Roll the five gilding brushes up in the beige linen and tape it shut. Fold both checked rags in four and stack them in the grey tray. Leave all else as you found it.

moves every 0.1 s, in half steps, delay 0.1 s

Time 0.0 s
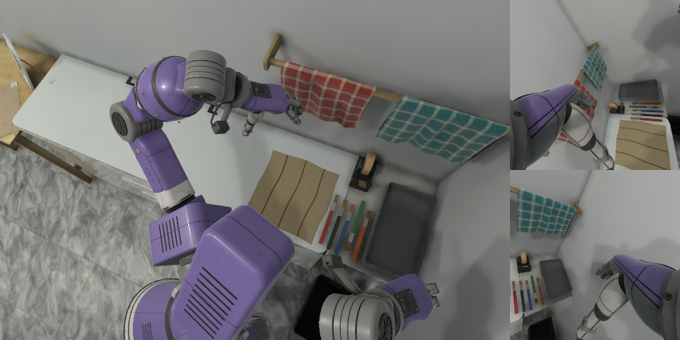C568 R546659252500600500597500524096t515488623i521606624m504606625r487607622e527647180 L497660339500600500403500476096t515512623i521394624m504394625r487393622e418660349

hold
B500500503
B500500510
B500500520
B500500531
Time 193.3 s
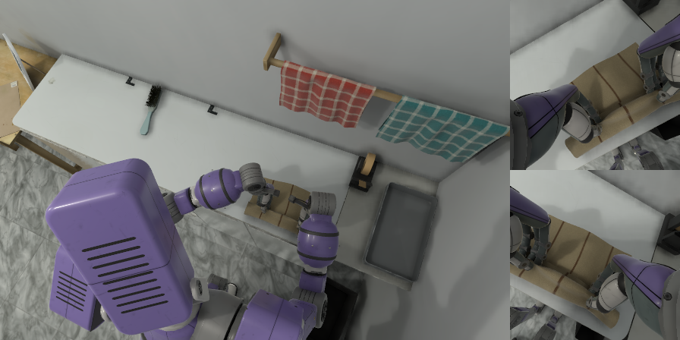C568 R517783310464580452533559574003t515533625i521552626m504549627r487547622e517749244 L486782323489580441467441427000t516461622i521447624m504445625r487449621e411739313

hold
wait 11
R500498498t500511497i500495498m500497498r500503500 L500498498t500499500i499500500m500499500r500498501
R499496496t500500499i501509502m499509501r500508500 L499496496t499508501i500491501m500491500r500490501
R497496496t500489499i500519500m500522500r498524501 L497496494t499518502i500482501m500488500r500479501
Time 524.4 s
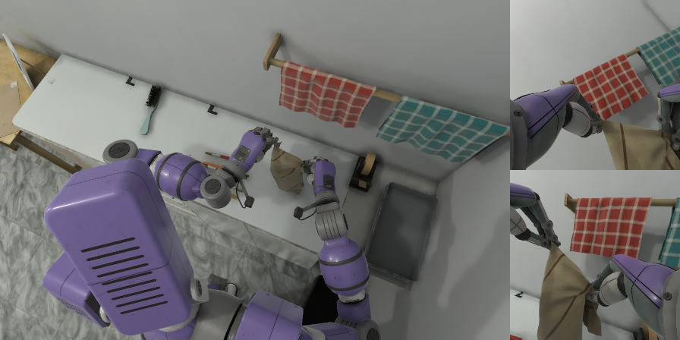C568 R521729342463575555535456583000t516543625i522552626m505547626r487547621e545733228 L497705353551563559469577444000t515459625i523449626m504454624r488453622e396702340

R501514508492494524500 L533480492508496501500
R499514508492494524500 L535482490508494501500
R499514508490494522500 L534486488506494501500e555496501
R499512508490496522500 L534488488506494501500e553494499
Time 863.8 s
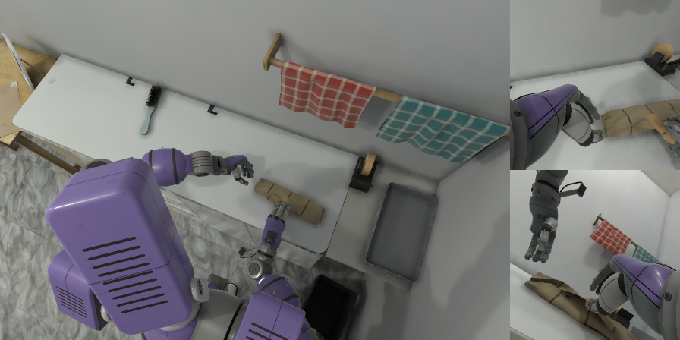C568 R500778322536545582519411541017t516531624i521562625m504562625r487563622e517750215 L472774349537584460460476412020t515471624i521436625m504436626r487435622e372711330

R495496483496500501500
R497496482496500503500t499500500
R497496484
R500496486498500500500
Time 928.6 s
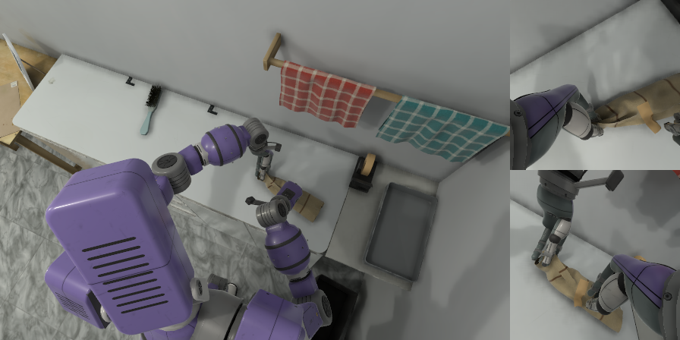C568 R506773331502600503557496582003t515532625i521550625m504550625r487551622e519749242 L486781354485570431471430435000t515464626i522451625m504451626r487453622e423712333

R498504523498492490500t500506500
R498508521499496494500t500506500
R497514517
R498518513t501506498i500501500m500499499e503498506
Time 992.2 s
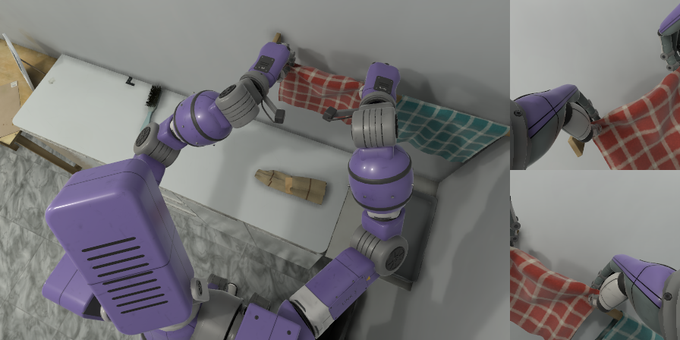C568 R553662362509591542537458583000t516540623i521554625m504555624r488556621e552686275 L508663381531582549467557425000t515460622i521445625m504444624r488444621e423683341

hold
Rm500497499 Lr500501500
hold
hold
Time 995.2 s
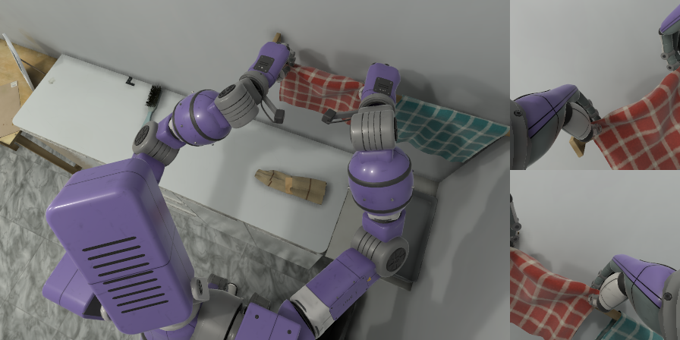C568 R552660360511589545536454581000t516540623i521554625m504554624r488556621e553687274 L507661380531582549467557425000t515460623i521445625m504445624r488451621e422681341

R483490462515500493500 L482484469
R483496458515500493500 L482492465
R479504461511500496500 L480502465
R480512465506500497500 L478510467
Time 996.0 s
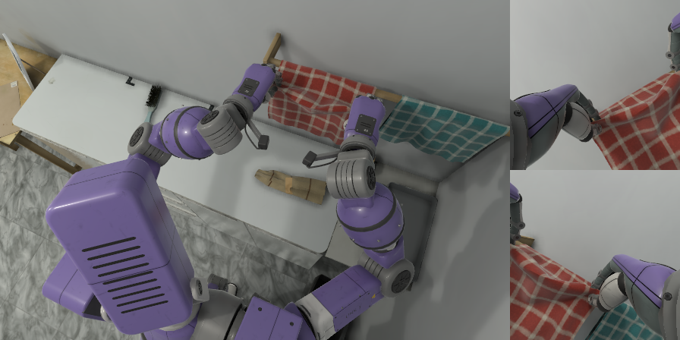C568 R544663346516581556533442574000t516540623i521554625m504554624r488556621e557697264 L499663366531581549467558425000t515460623i521445625m504445624r488451621e419684342

R482530477500498500500i500492497e507520472 L481530475500500500500
R482534481 L484532478
R484536480500500500500t501509497 L485536482
R487538484 L487540486
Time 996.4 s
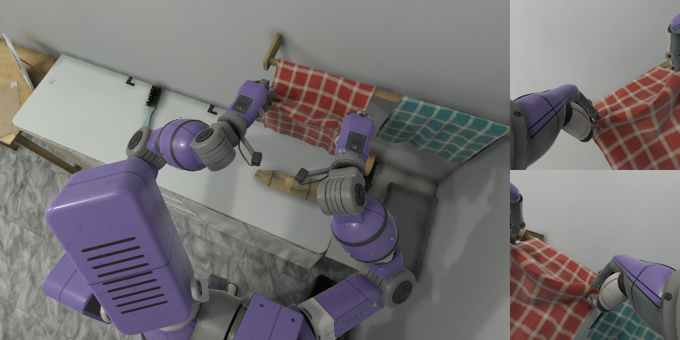C568 R540670341516581557533441574000t516540623i521554625m504554624r488556621e559701259 L495670361531581549467558426000t515460623i521445625m504445624r488451621e415689342

R490538488498500500500 L490538488e482520499
R490540490496500501500 L490540488498500502500
R490540490 L490540488
R492542489498500502500 L490540490496500501500
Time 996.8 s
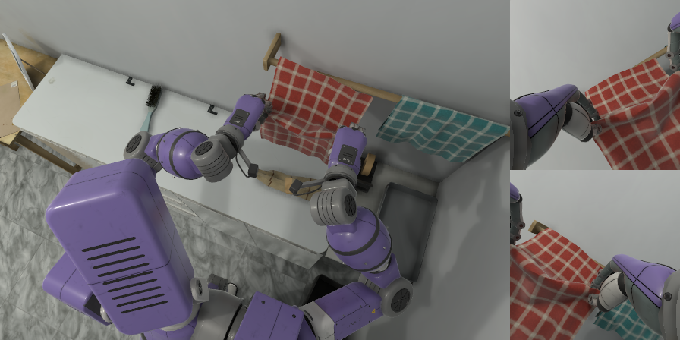C568 R537680338516581556533442575000t516540623i521554625m504554624r488556621e558708253 L492680358531582549466557425000t515460623i521445625m504445624r488451621e410696341

R492542491496500503500 L493540493
R493542493 L493544493
R491542493498500500500 L493544493498500502500
R491542493498500500500 L491540495496500503500
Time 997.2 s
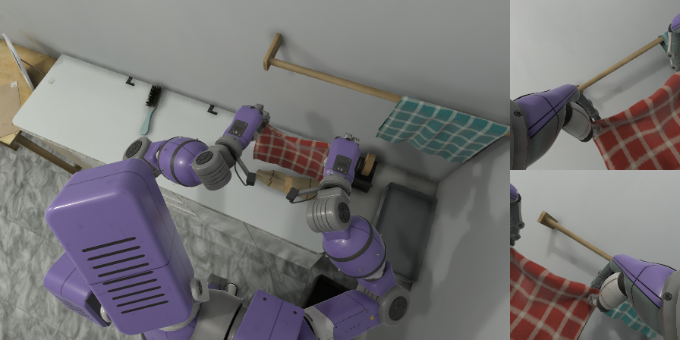C568 R536689336515582555534444576000t516540623i521554625m504554624r488556621e558713248 L490690356530583547466556424000t515460623i521445625m504445624r488451621e407702340

R493542495496500501500 L491540495496500503500e479518494
R493542497496500503500 L493542495496500503500e479518494
R491542497496500503500 L493542497496500501500e481522493
R493542497496500501500 L493544497496500501500e483524493
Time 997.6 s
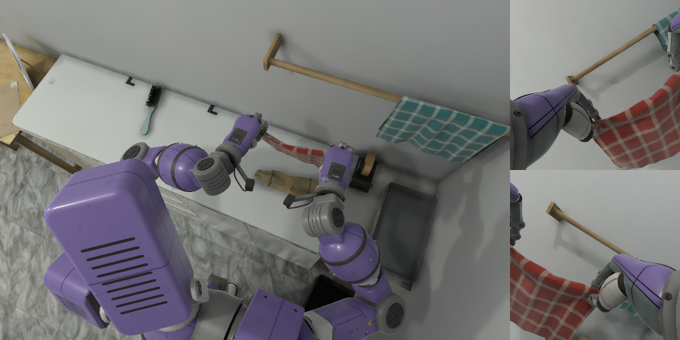C568 R534699335514584553535446577000t516540623i521554625m504554624r488556621e556717243 L488699355529584545465553423000t515460623i521445625m504445624r488451621e403707338

R493542497496500501500 L493542497496500503500
R494542499496500503500 L494542499496500503500
R494538501496500503500 L494538501496500501500
R496528501496500501500 L496528501496500501500
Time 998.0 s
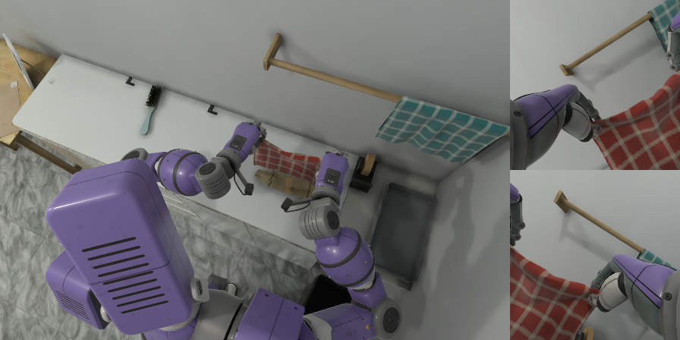C568 R533707334513585550535449578000t516540623i521554625m504554624r488556621e555721240 L487707355528586543465551422000t515460623i521445625m504445624r488451621e400710337

R498518500 L498518500
hold
hold
L500500500
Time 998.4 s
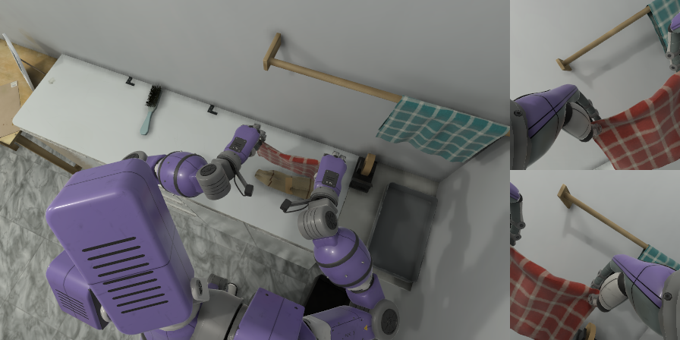C568 R532710334513586549535450579000t516540623i521554625m504554624r488556621e554722239 L487710355528586542465550421000t515460623i521445625m504445624r488451621e399713336

hold
hold
hold
hold
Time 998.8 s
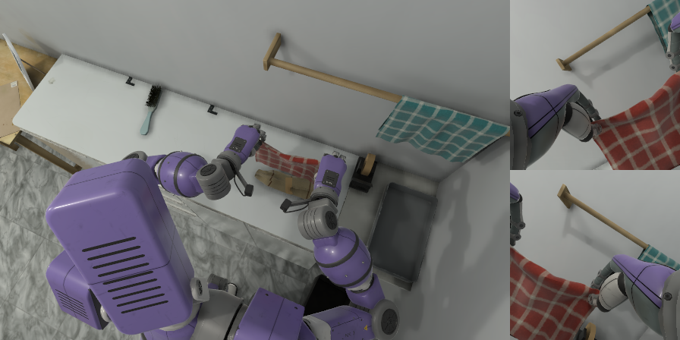C568 R532710334513586549535450579000t516540623i521554625m504554624r488556621e554722239 L487710355528586542465550421000t515460623i521445625m504445624r488451621e399713336

hold
hold
hold
hold
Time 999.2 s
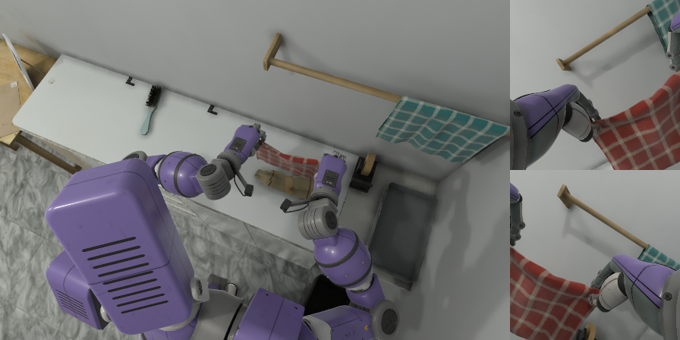C568 R532710334513586549535450579000t516540623i521554625m504554624r488556621e554722239 L487710355528586542465550421000t515460623i521445625m504445624r488451621e399713336

hold
hold
hold
hold
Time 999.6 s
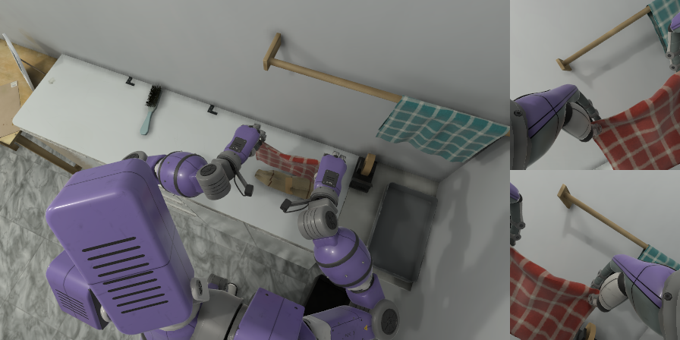C568 R532710334513586549535450579000t516540623i521554625m504554624r488556621e554722239 L487710355528586542465550421000t515460623i521445625m504445624r488451621e399713336

hold
hold
hold
hold
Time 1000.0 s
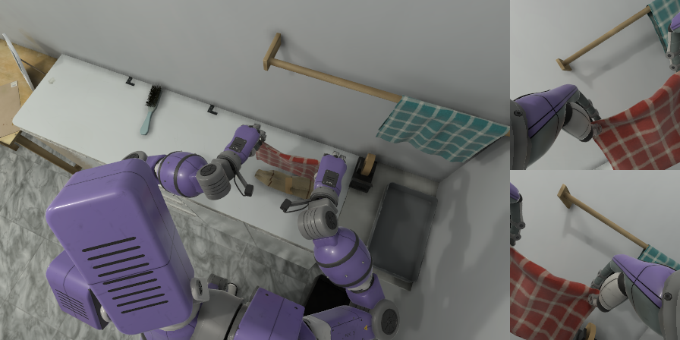C568 R532710334513586549535450579000t516540623i521554625m504554624r488556621e554722239 L487710355528586542465550421000t515460623i521445625m504445624r488451621e399713336

hold
hold
hold
B500501505
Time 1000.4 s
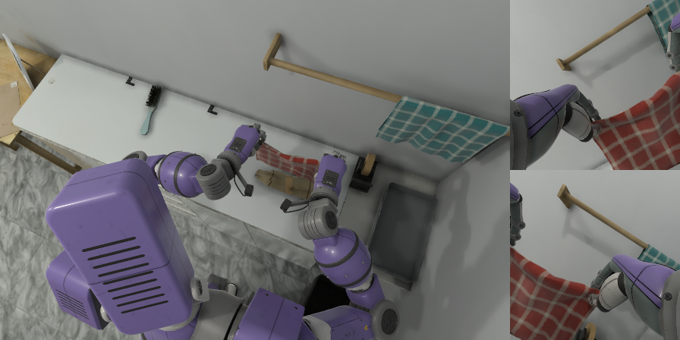C568 R532710334513586549535450579000t516540623i521554625m504554624r488556621e554722239 L487710355528586542465550421000t515460623i521445625m504445624r488451621e399713336

B500503518
L498500500 B499505534
B499507549
B499509559
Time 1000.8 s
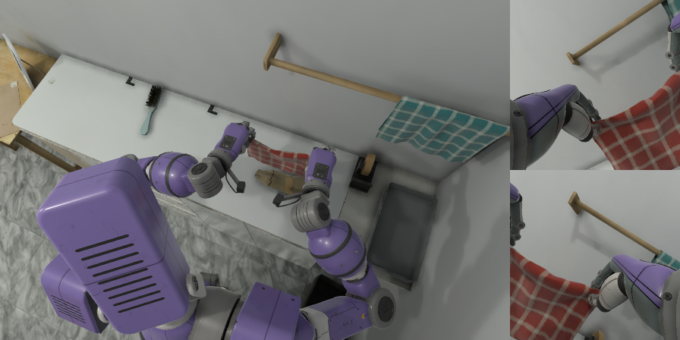C568 R521710343508586550527450582000t516540623i521554625m504554624r488556621e551722250 L473710359524586544472550418000t515460623i521445625m504445624r488451621e387713331

B499510565
B498510565
B498509561
B499508549
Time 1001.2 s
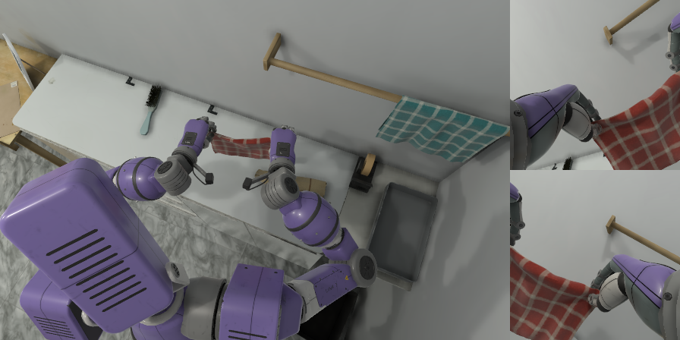C568 R494710357498586551511450586000t516540623i521554625m504554624r488556621e542722272 L444710363515586548489550414000t515460623i521445625m504445624r488451621e365713320

B500506536
B500503519
B500500506
B500500501
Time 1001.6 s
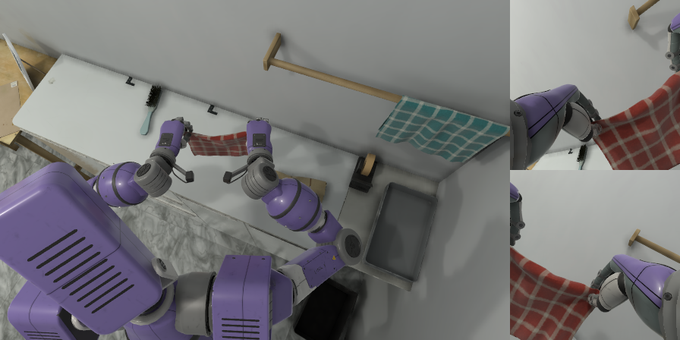C568 R483710361495586550505450586000t516540623i521554625m504554624r488556621e538722280 L434710364512586549495550413000t515460623i521445625m504445624r488451621e358713315

B500500502
B500501504
B500501507
B499501509
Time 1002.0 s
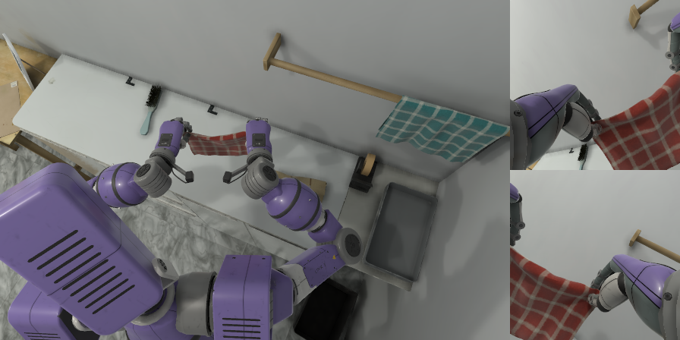C568 R482710362494586550504450586000t516540623i521554625m504554624r488556621e538722280 L433710364511586549496550413000t515460623i521445625m504445624r488451621e358713314

B499502510
B500502511
B500502512
B500502513
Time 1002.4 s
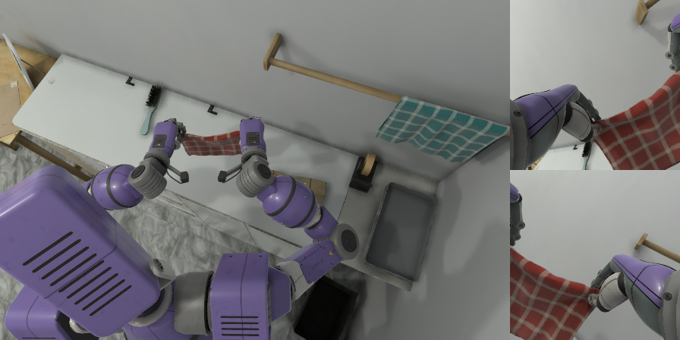C568 R477710363492586550501450586000t516540623i521554625m504554624r488556621e535722284 L427710363509586550499550413000t515460623i521445625m504445624r488451621e354713311

B500502514
B500502515
B500502516
B500503517
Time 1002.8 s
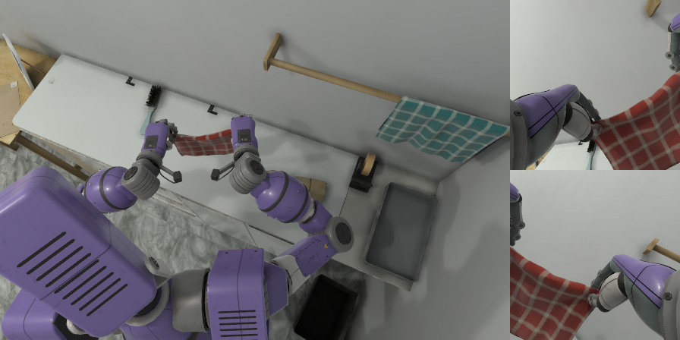C568 R470710365490586550497450586000t516540623i521554625m504554624r488556621e532722289 L420710363507586550503550413000t515460623i521445625m504445624r488451621e350713307

B499503517
B499503517
B500502517
B500502518
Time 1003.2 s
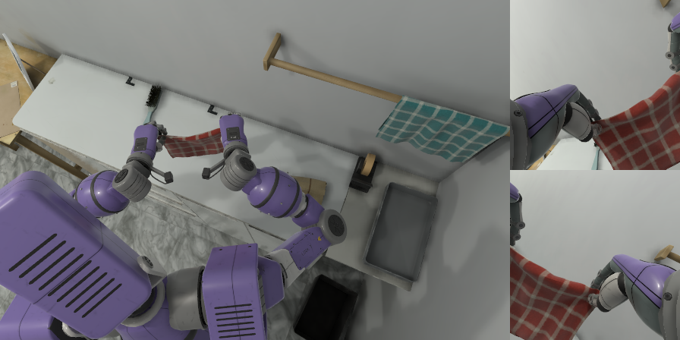C568 R462710366487586549492450586000t516540623i521554625m504554624r488556621e528722294 L412710362504586550508550414000t515460623i521445625m504445624r488451621e345713302

B500503517
B500503517
B500503516
B499502515
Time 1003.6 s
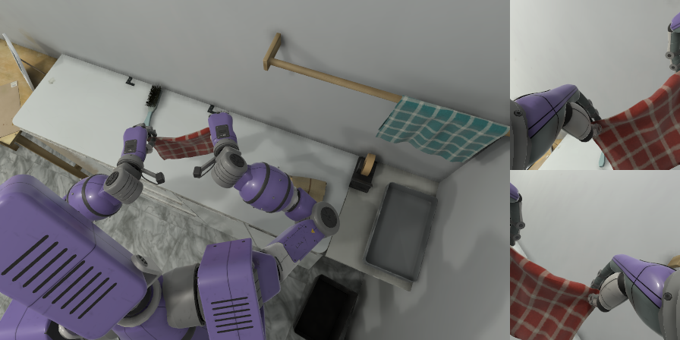C568 R455710368485586549488450586000t516540623i521554625m504554624r488556621e524722298 L406710361502586550512550414000t515460623i521445625m504445624r488451621e341713299

B499502514
B500502513
B500502512
B500502511
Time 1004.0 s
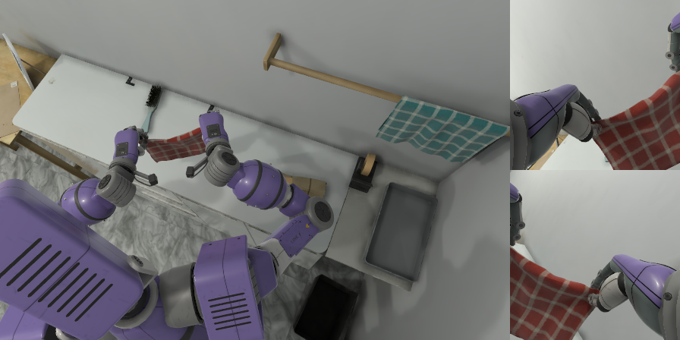C568 R448710368483586548484450585000t516540623i521554625m504554624r488556621e520722302 L399710359499586550516550415000t515460623i521445625m504445624r488451621e337713294

B500501510
B500501508
B500501506
B500501505
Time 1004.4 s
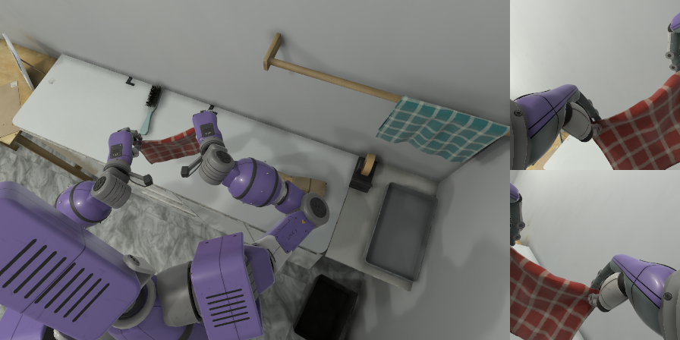C568 R444710369482586547482450585000t516540623i521554625m504554624r488556621e518722304 L396710358498586550518550415000t515460623i521445625m504445624r488451621e335713291

hold
B500500501
B500500501
hold
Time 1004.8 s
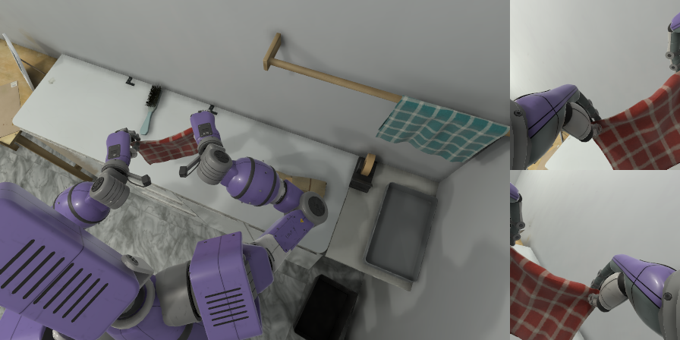C568 R443710369481586547482450584000t516540623i521554625m504554624r488556621e517722305 L395710358498586550518550415000t515460623i521445625m504445624r488451621e335713290

B500500502
B500501504
B500501505
B500501505
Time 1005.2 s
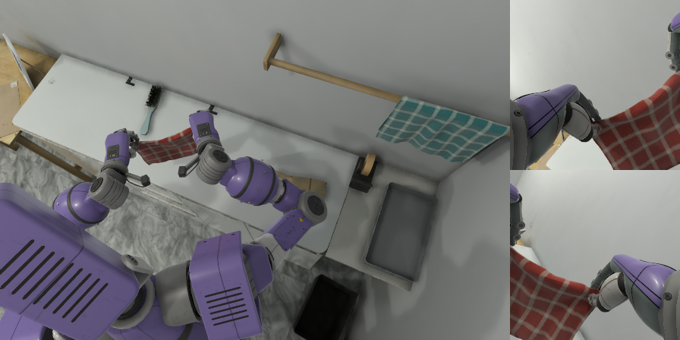C568 R442710369481586547481450584000t516540623i521554625m504554624r488556621e516722306 L393710358497586550519550415000t515460623i521445625m504445624r488451621e334713289

B500501506
B500501507
B500501507
B500501508
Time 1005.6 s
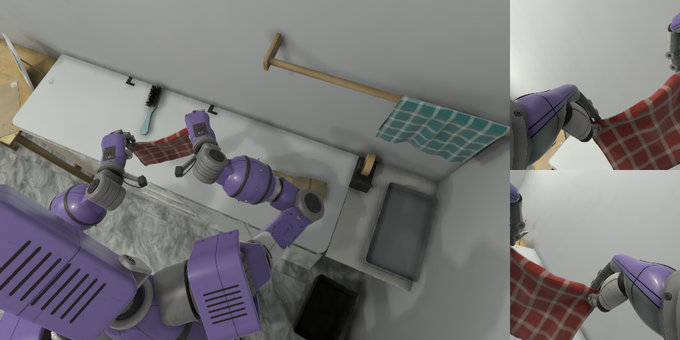C568 R438710369480586547479450584000t516540623i521554625m504554624r488556621e514722307 L390710357496586550521550416000t515460623i521445625m504445624r488451621e332713287

B500501508
B499501508
B499501508
B500501509
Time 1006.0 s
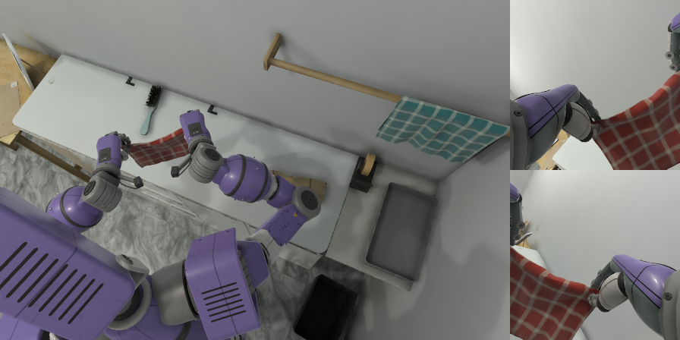C568 R435710369479586546477450583000t516540623i521554625m504554624r488556621e513722309 L387710356495586550523550416000t515460623i521445625m504445624r488451621e331713285

B500502508
B500502508
B500501507
B500501507
